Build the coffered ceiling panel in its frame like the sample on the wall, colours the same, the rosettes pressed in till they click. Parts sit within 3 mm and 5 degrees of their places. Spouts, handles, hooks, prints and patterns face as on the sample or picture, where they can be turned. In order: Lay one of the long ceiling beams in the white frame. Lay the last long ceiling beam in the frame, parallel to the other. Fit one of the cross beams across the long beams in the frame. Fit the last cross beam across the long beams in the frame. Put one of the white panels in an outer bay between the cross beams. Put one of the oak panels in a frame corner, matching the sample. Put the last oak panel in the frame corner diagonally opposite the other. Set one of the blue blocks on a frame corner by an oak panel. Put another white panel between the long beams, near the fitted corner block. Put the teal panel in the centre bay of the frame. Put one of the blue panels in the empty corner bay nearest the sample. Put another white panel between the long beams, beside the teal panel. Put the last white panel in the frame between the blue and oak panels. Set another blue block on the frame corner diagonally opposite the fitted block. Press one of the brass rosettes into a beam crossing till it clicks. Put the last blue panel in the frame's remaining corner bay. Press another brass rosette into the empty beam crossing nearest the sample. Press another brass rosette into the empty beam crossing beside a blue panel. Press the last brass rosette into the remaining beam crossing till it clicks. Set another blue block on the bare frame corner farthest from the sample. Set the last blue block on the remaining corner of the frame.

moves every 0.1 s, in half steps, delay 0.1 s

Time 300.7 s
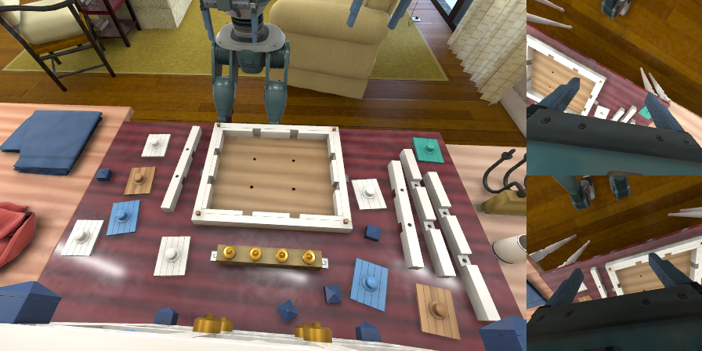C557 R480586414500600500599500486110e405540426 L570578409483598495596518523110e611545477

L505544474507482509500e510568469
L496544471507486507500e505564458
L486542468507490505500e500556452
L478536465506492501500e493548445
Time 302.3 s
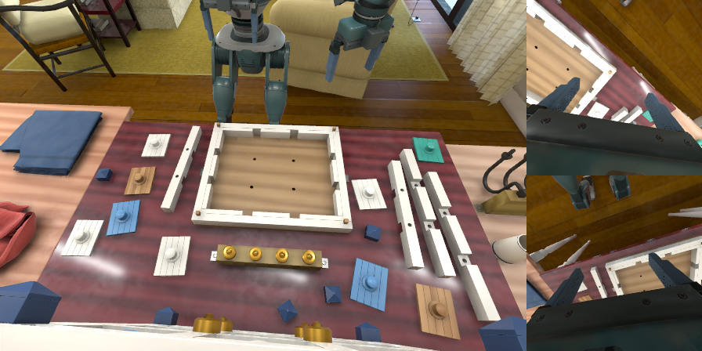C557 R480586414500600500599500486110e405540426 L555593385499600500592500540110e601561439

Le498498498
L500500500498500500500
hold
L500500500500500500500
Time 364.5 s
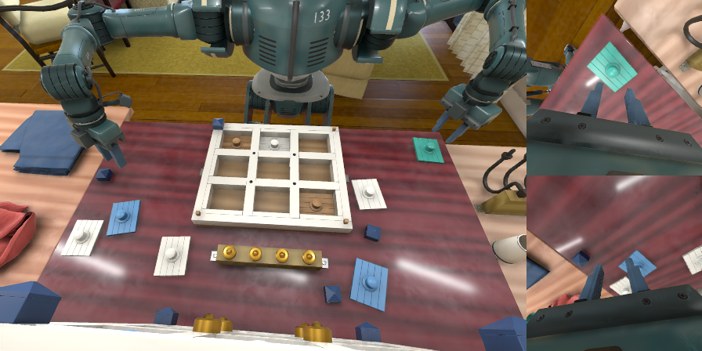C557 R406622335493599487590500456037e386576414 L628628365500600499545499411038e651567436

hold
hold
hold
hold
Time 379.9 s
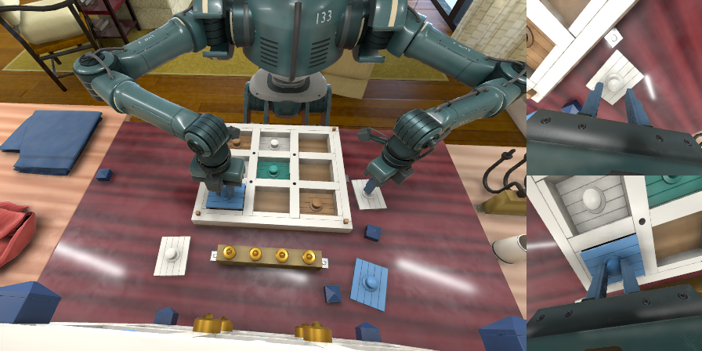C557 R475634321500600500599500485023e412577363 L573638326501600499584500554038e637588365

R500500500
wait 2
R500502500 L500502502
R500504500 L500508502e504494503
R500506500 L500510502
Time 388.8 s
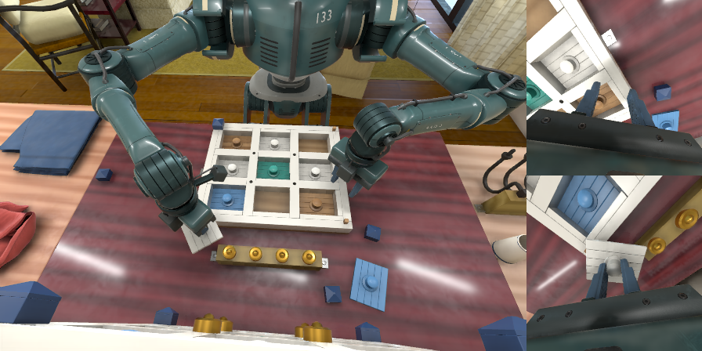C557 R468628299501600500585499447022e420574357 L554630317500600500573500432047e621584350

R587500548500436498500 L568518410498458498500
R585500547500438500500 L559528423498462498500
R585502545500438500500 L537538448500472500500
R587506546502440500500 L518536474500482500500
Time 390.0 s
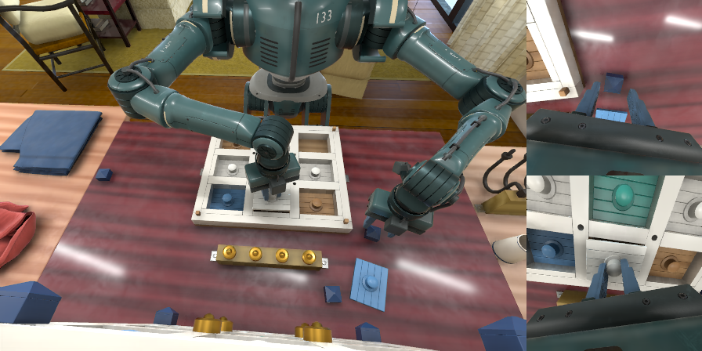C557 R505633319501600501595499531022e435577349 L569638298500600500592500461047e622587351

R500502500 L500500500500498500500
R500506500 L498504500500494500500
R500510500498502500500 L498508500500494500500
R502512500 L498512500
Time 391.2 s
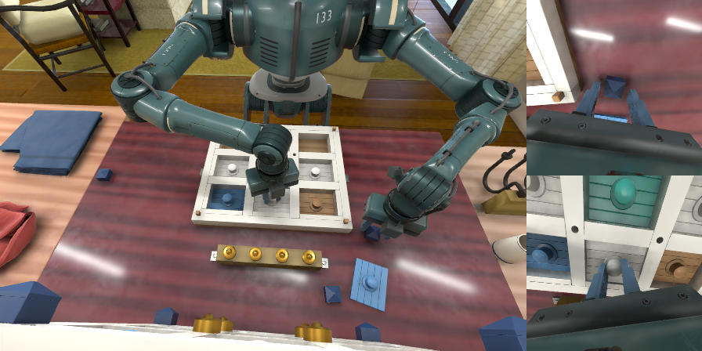C557 R506639319501600500595499530022e435580349 L569643297500600500593500464047e621590351

R500512500 L500512500
R500512500 L500510500
R500510500 L500510500
R500510500 L500510500
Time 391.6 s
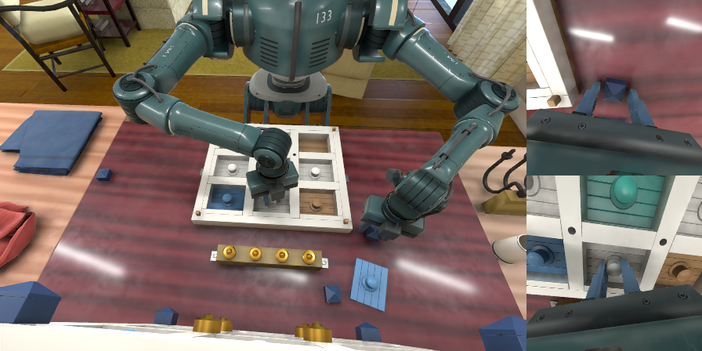C557 R506642319501600500596499530022e435581349 L569646297500600500593500464047e621591351

R500510500 L500508500
L500504500
L500502500
hold
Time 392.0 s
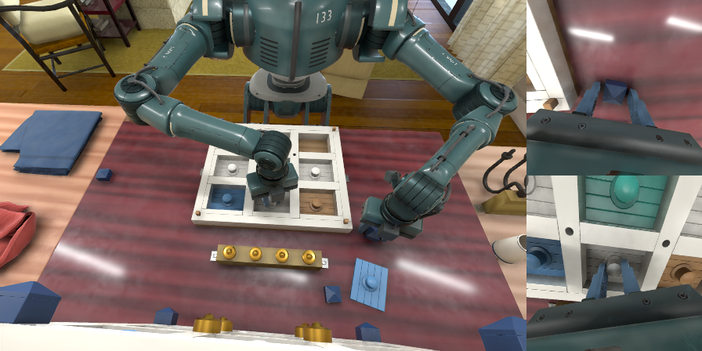C557 R506643319501600500596499530022e436582349 L569647297500600500593500464047e621591351

hold
R500502500500500500510 L500500500500500500460
L500500500500500500460
L500500500500500500460
L500500500500500500462
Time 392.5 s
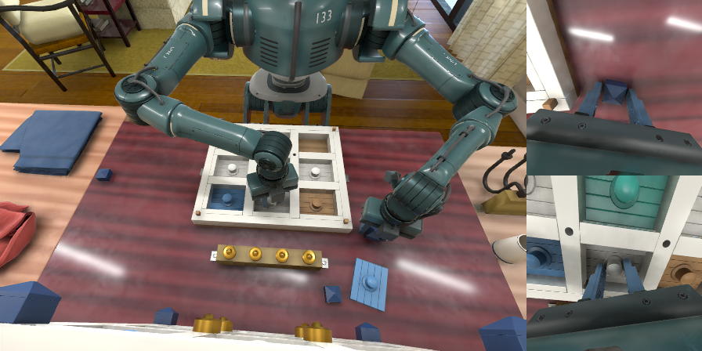C557 R506643319501600500595499530032e436582349 L569647297500600500593500464034e621591351

hold
hold
R500494500 L500494500
R500474500 L500476500500498500500e501480496
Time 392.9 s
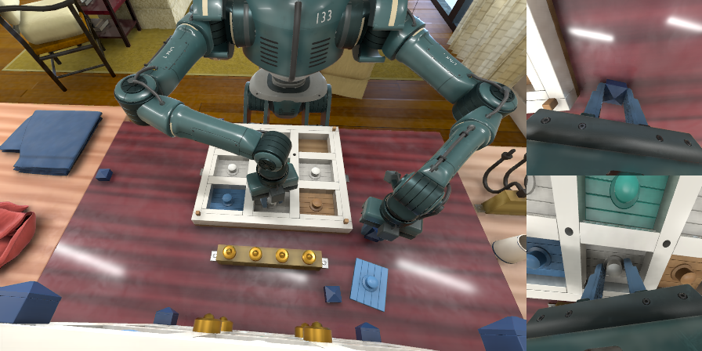C557 R506643319501600500595499530032e436582349 L569647297500600500593500463032e621591351

R501458494500502500500 L494454501500492500500e499474494
R504454472500512500500 L479434505500482500500
R509462447500524500512 L459430509500472498500
R513472413500534500500 L434450513500466498500
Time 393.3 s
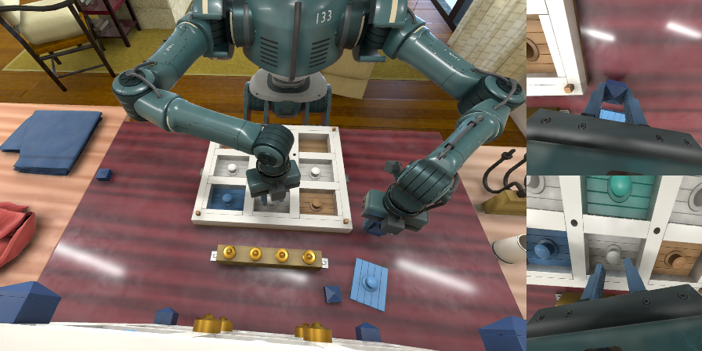C557 R506634314501600500598499521032e438578348 L564635298501600499597499475032e619586349

R516482391500540500500 L419474518500468500500
R517490387500542500500 L436492514500476500500
R516494395500540500500 L459500509500484500500
R513496415498534500500 L479504505
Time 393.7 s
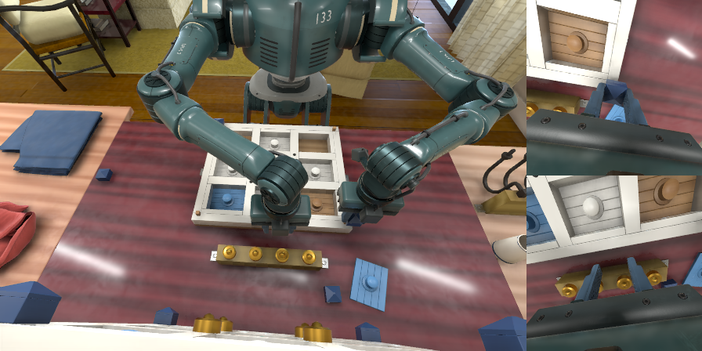C557 R510631291501600501600499491044e456577344 L551631301501600500600499494032e611585344

R510498439498526500500 L492502501500498502500
R504498466498516502500
L502500500
hold
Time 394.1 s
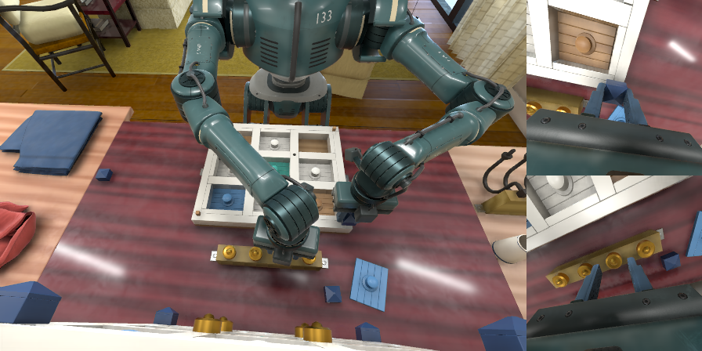C557 R511631283501600501598500479044e467576344 L550632302500600499600500495032e611586344

L500500500
hold
R498506498498500500500 L500504500
R498510498 L500506500
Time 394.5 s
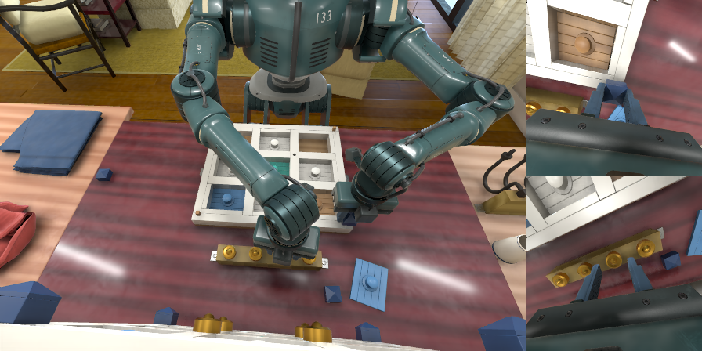C557 R511631282501600500598499479044e467577344 L550632302500600499600500495032e611586344

R498512500 L500508500
R500510500 L500510500
R500510500 L500510500
R502510500 L500510500
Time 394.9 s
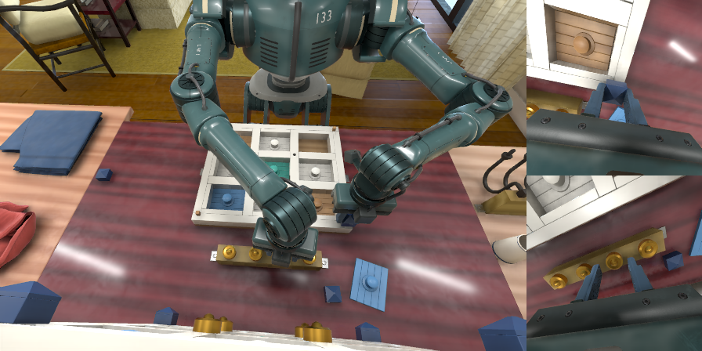C557 R511634282501600499598499479044e467578344 L550634302500600499600500495032e611587344

R500510500 L500510500
R500510500 L500510502
R500510500 L500510500
R500510500 L500510500
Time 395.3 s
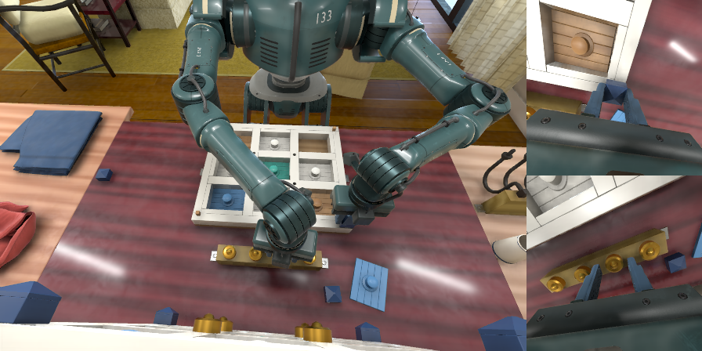C557 R511636282501600500598499479044e467579344 L550636302500600499600500495032e611588345

R500510500
R500510500
hold
hold
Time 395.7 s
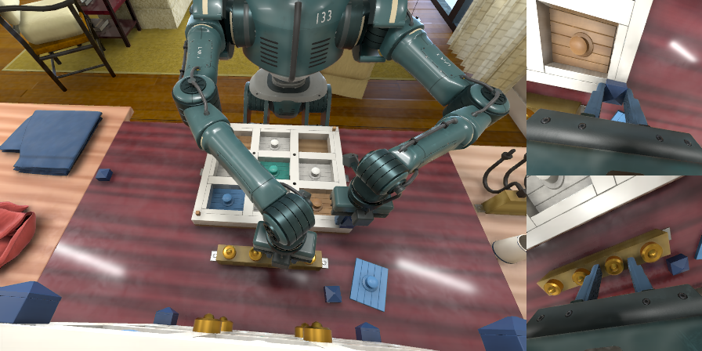C557 R511638282501600499598499479044e467580344 L550637302500600499600500495032e611588345

hold
R500500500500500500460 L500502500500500500510
R500500500500500500460
R500500500500500500460
hold
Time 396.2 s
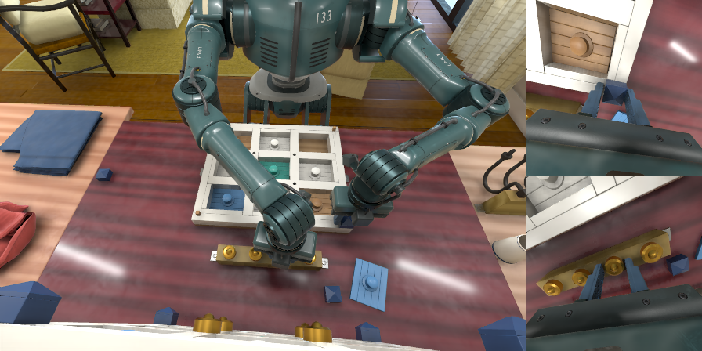C557 R511638282501600499598499479030e467580344 L550637302500600499600500495042e611588345

hold
hold
R500490500 L500488500
R500470500 L500466500e502476498
R500450500 L504460488e497476496
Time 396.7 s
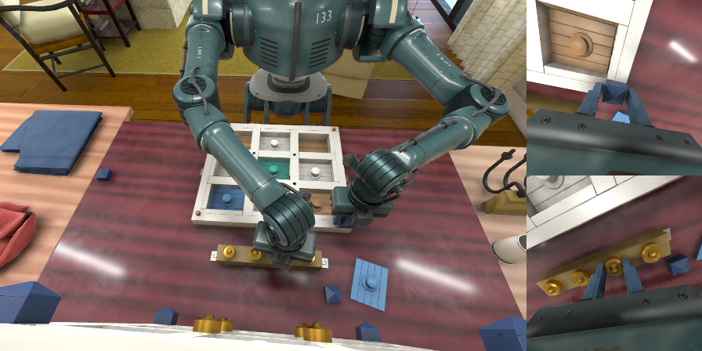C557 R511636282501600500598499479029e467578344 L550635302500600500600500495042e611586344

R500436500 L510474469e489482492
R503438510 L518494440500500500496
R508450531 L528506411
R511468556 L532512395
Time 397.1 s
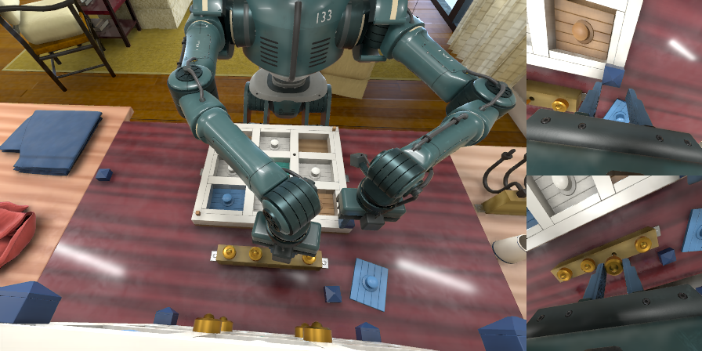C557 R511624284500600499598499479029e464572344 L553631293500600500600500495038e607584342

R516482577 L532516395
R518490593502498498500 L528520407
R522494606 L523528432498498500500
R524498610 L514530457
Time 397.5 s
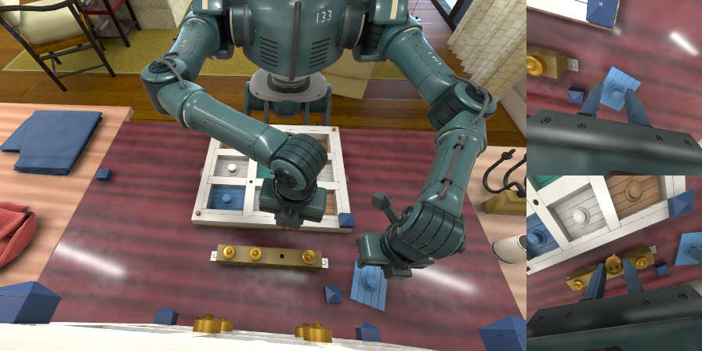C557 R515620301501600499598499480029e451571345 L559634272500600500600500495038e593584338

R526502612 L507520481
R522506608
R518512591
R515518569
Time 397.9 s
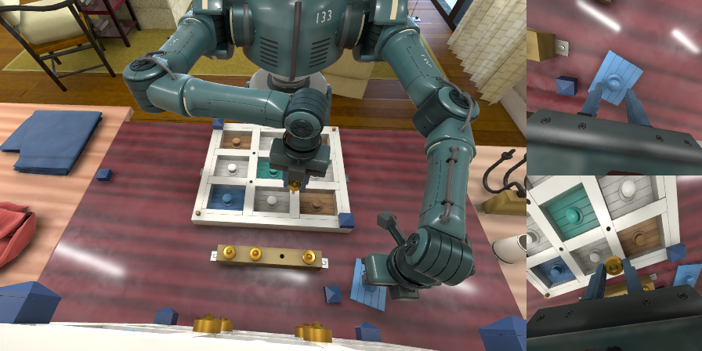C557 R519620324501600499598499480029e446571346 L560638269500600500600500496038e590584338

R509528538
R504530515
R502518502
hold
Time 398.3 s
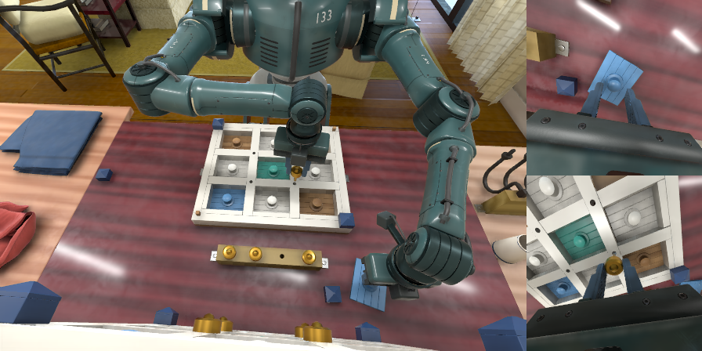C557 R521626331501600500598499480029e446574346 L560638269500600500600500496038e590584338

R500500500
hold
R500502500
R500504498 L500504500
R500508498500500502500 L500510498
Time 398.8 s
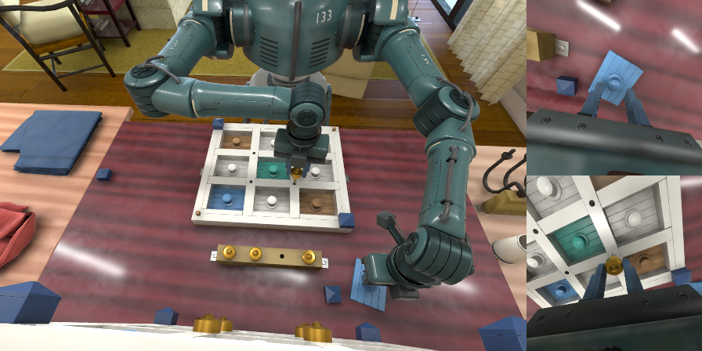C557 R521626331501600500598499480029e446574346 L560638269500600500600500496038e590584338

R500510498 L500512500
R500512500 L500510500
R500510500 L500510500
R500510500 L498510500
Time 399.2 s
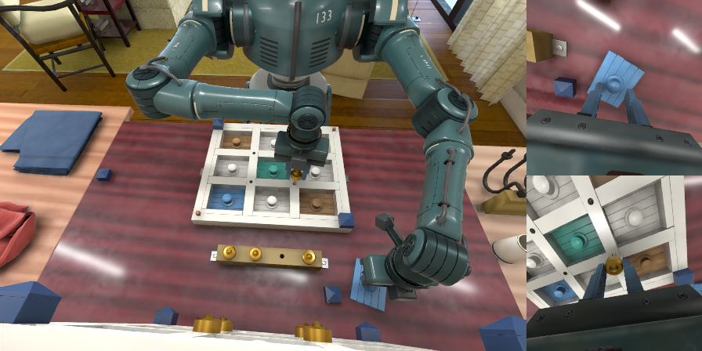C557 R521628331501600500598499480029e446575346 L560640269500600500600500496038e590586338

R500510500 L498510500
R500510500 L500510500
R500510500 L500510500
R500510500 L500510500
